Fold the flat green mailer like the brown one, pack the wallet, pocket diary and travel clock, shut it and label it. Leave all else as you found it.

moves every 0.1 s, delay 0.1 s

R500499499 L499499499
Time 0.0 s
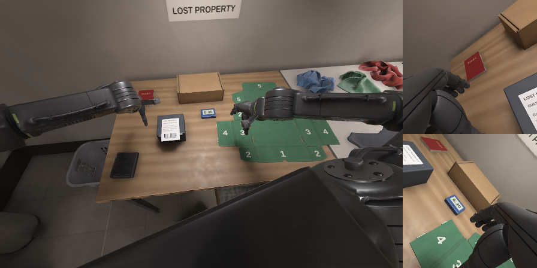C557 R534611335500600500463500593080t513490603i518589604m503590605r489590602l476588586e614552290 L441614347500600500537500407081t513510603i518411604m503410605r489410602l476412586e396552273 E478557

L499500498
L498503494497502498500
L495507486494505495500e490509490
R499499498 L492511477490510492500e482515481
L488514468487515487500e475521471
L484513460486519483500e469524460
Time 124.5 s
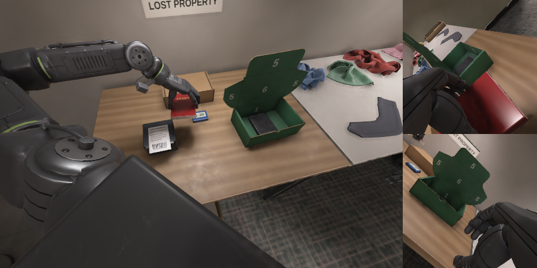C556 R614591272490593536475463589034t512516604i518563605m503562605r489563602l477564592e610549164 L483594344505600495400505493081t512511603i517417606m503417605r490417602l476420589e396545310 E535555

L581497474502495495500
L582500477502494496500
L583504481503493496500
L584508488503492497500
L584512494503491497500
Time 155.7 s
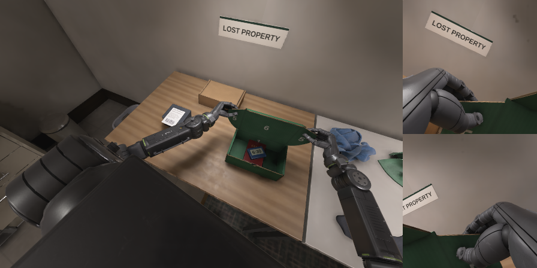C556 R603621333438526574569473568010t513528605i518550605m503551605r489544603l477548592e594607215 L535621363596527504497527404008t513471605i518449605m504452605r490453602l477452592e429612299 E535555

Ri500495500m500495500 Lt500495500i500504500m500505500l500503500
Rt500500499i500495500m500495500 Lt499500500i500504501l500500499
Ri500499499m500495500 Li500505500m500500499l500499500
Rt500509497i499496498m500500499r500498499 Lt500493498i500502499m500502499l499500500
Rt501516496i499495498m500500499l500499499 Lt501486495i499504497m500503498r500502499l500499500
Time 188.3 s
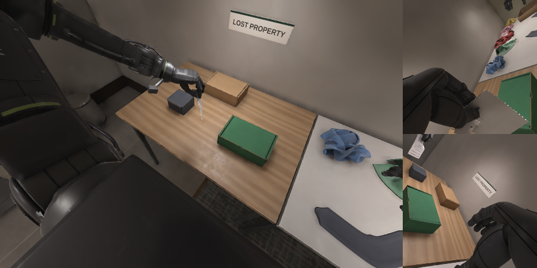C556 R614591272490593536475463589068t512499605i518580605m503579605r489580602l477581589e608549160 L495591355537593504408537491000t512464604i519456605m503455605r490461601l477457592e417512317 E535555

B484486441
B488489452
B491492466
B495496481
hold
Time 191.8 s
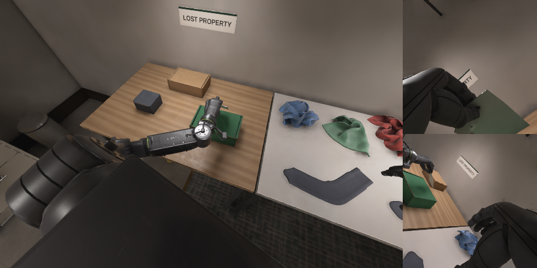C556 R614591272490593536475463589068t512499605i518580605m503579605r489580602l477581589e610549165 L519622373525557578482582445000t513464604i519456605m504455605r490462601l477458592e430609305 E535555

L498528493503499499500
L494526489504500499500
L492525486506500498500
L491525484507500498500e500505490
L491526484509500497500e503505491
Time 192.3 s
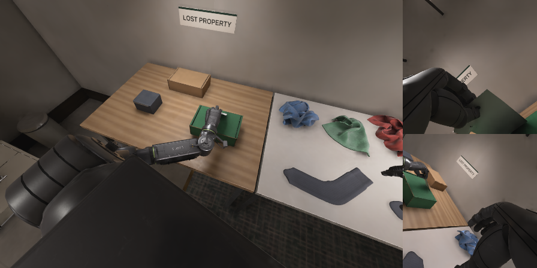C556 R614592272490593536475462589068t512499605i518580605m503579605r489580602l477581589e610549165 L518633370524554581485584448000t513464604i519456605m504455605r490461601l477458592e433614300 E535555

L492526486509500497500t501491496i498507497m500504498r500501500
L494519490507500498500t500497499i499502499m500501499
L497511494t500501500i500499500m500499500r500499500l500499500
Lt500501500i501499500m500498500r500498500l500498500
Lt500502500i501498500m500498500r500497500l500497500
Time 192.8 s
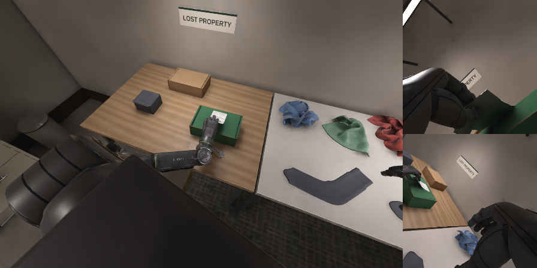C555 R614592272490593536475462589068t512499605i518580605m503579605r489580602l477581589e610549165 L516642365525544586487590457000t513465604i519455605m503454605r490461602l477458592e434616297 E535555

Lt500503500i501497500m500497500r500497500l500497500
Lt500507500i500494500m500494500r500492500l500493500
Lt500513500i499490500m500492500r500486501l500486500
Lt500513500l500488500
Lt500511500i499495500r500491500l500493500
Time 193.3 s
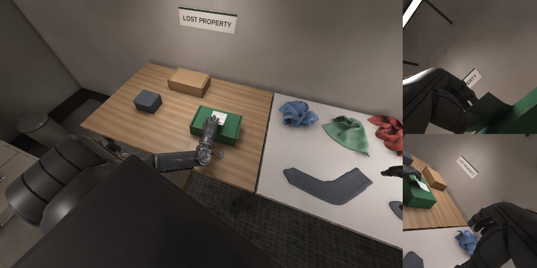C555 R614592272490593536475462589068t512499605i518580605m503579605r489580602l477581589e610549165 L516642365525544586487590458011t513472604i519449605m503448605r489452602l477449592e435616297 E535555

Lt500507500r500496500l500497500
Li499499500
Lm500499501
L498499499t500499501
L498499498t500498501
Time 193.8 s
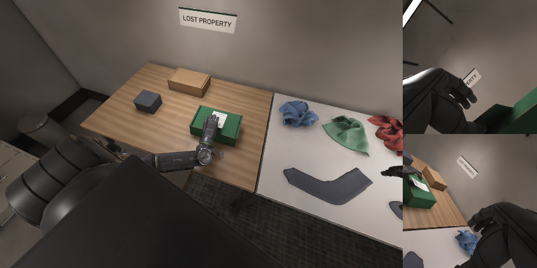C556 R614592272490593536475462589068t512499605i518580605m503579605r489580602l477581589e610549165 L516642365525544586487590458027t513484604i518443605m503444605r489443602l477441592e435616297 E535555

L498499496t500497501
L497499495t500497500
L497499493t500497500
L496499492t500497500
L496499491t500497500
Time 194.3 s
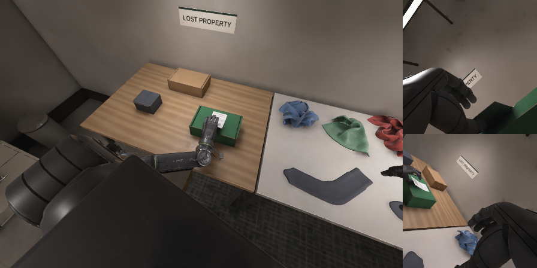C556 R614592272490593536475462589068t512499605i518580605m503579605r489580602l477581589e610549165 L515642364525544586488590458025t513480605i518443605m503443606r489443602l477441592e434616296 E535555

L496500492
L496499492
L496499492t499499499
L496499493
L496499494
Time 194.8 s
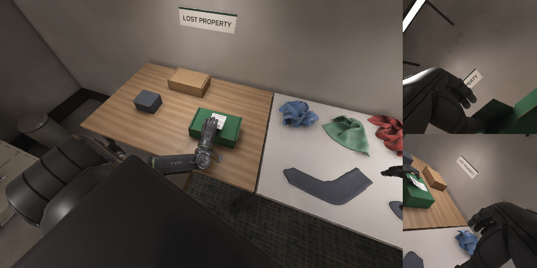C556 R614592272490593536475462589068t512499605i518580605m503579605r489580602l477581589e610549165 L515642361525544586487590458022t513478605i518443605m503443606r489443602l477441592e432616295 E535555

L497500495
hold
hold
hold
hold
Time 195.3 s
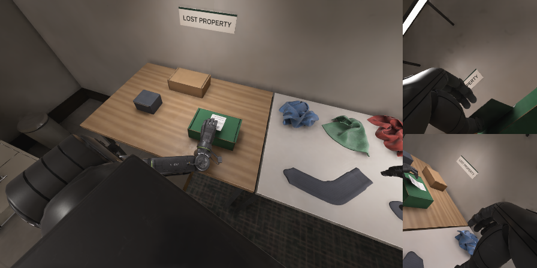C556 R614592272490593536475462589068t512499605i518580605m503579605r489580602l477581589e610549165 L514642359525544586487590458021t512477604i518443605m503443606r489443602l477441592e431616294 E535555

L499499498
L498499497t500501500
L498499496
L497499495
L497499495
L497499494
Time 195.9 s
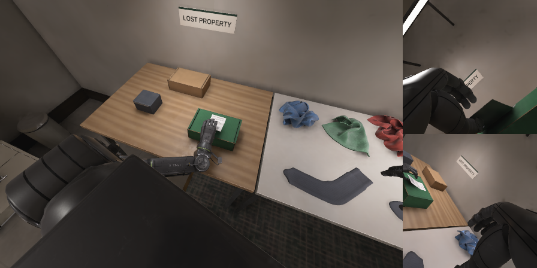C556 R614592272490593536475462589068t512499605i518580605m503579605r489580602l477581589e610549165 L513642358525544586487590458022t512478604i518443605m503443606r489443602l477441592e431616294 E535555

L497500495
L497500495
L497500495
hold
L498499497
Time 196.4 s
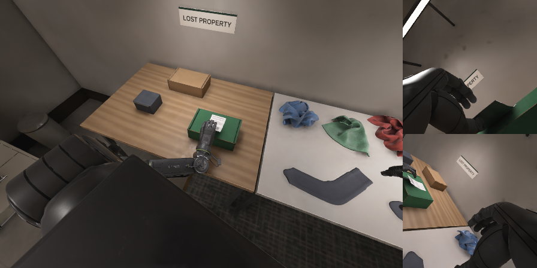C555 R614592272490593536475462589068t512499605i518580605m503579605r489580602l477581589e610549165 L513642357525544586487590458022t512478604i518443605m503443606r489443602l477441592e430616293 E535555

hold
hold
hold
L496497491e495502492
L493493484e490502485
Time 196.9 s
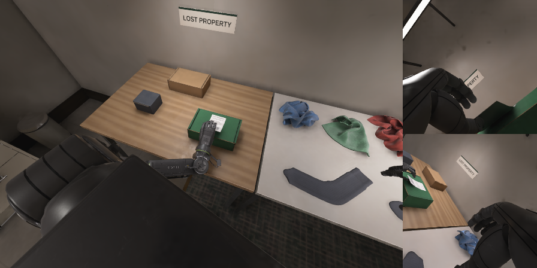C555 R614592272490593536475462589068t512499605i518580605m503579605r489580602l477581589e610549165 L512642356525544586487590458022t512478604i518443605m503443606r489443602l477441592e430616293 E535555

L491485483499503500500e482497487
L491479488496507501500t500502500i500498500m500498499r500498500l500498500
L494481502491516503500
L497486516487524506500m500499500
L501492525484530509500
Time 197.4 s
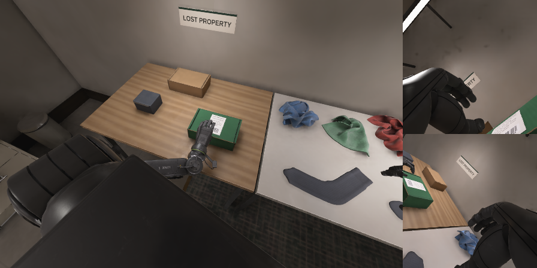C555 R614592272490593536475462589068t512499605i518580605m503579605r489580602l477581589e610549165 L510636352532550580481587454026t512480604i518442605m503442605r489442602l477440592e422613291 E535555

L504496528483533511500t501503500i500497500m500497500r500497500l500497500
L505499527483535513500m500497500
L506499526484535514500
L506501525485534516500r500499500
L507502525486534518500t500503500i500498500m500497500r500497500l500497500
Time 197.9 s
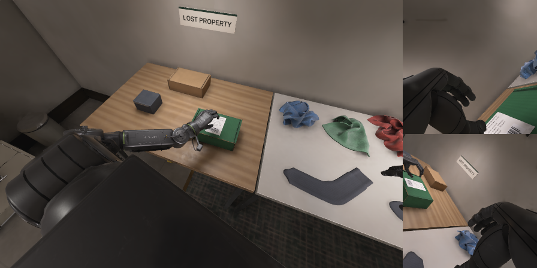C556 R614592272490593536475462589068t512499605i518580605m503579605r489580602l477581589e610549165 L514636362552571547446570453031t513482604i518439605m503439605r489439602l477437592e412596306 E535555

L508503523487534520500
L508504522489533521500m500498500e526464545
L507505522491532523500e534471541
L506507521493531525500
L506508519495530527500
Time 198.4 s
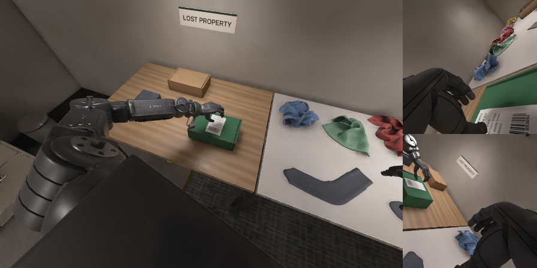C556 R614592272490593536475463589068t512499605i518580605m503579605r489580602l477581589e610549165 L518639369543590512413544477036t513485604i518437605m503436605r489436602l477434592e419582322 E535555

L507509516497529529500
L507510514499528530500
L506511512502526529500
L504515508502519522500
L502518504
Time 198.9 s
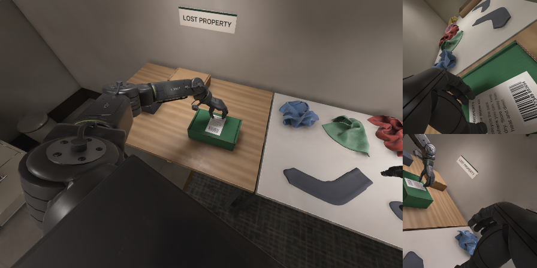C556 R614592272490593536475463589068t512499605i518580605m503579605r489580602l477581589e610549164 L520644375508600499401508513036t513485604i518437605m503436605r489436602l477434592e439578334 E535555

L500515501501504506500
hold
L498507499
hold
Lt499499501i500499501
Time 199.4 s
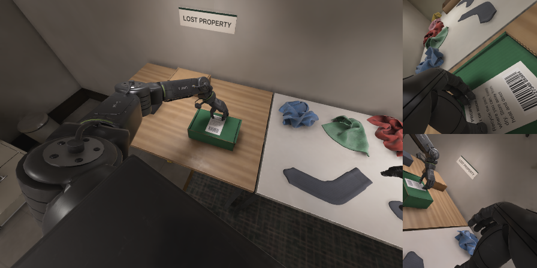C555 R614592272490593536475462589068t512499605i518580605m503579605r489580602l477581589e610549165 L520647377500600500402500519036t513486604i518437605m503437604r489436602l477434592e447579336 E535555

hold
Lm500499502
hold
Lt499499500
hold
L498506499i500498500
L498502499
L497497497m500498501
L491496482t498499499i500498500
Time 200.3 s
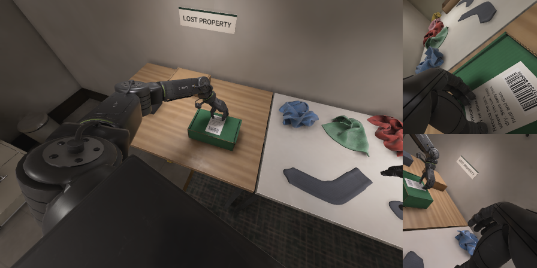C555 R614592272490593536475462589068t512499605i518580605m503579605r489580602l477581589e610549165 L520647376500600500402500519036t513485605i518436605m503437605r489436602l477434592e447578336 E535555

L486497468t500500499i501500500
L487502468i500501500
L491507478t501501500m500501500
L496508490m500501499
hold
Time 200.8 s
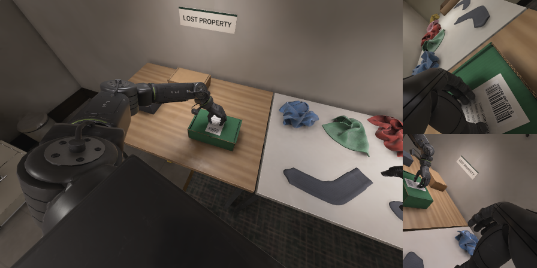C555 R614591272490593536475462589068t512499605i518580605m503579605r489580602l477581589e610549165 L517647368500600501402500519036t512485604i518436605m503436605r489436602l477434592e438577334 E535555

hold
L498505499
L498500499
L497496496m501499501
L492494482
L487495468
